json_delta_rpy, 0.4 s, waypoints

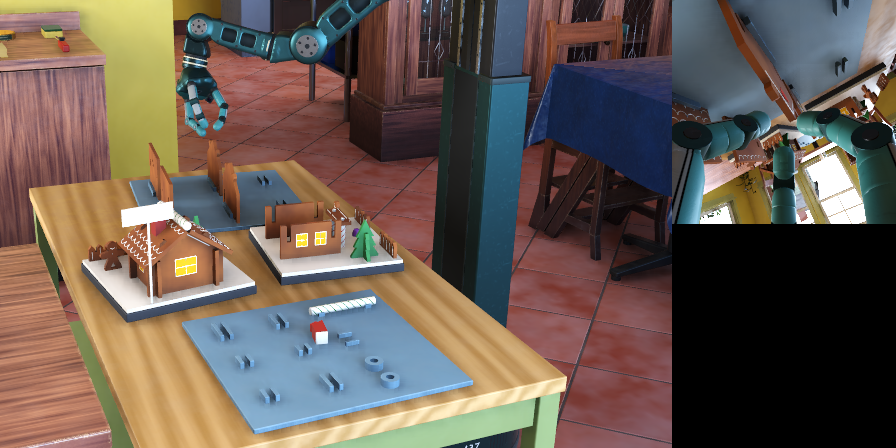R 544 -140 146, -3 71 -71, -45 62 64, 26, tips 0 -21 152, 18 10 152, -19 11 152. Base. Camera 1156 2060 783, -37 -86 -36, -92 39 2

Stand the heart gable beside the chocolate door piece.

{"arm": {"position": {"x": 2.6, "y": 37.9, "z": -37.4}, "grip": 0.17, "index": {"index_x": -0.3, "index_y": -0.3, "index_z": 0.1}, "middle": {"middle_x": -0.3, "middle_y": -0.4, "middle_z": 0.0}}}
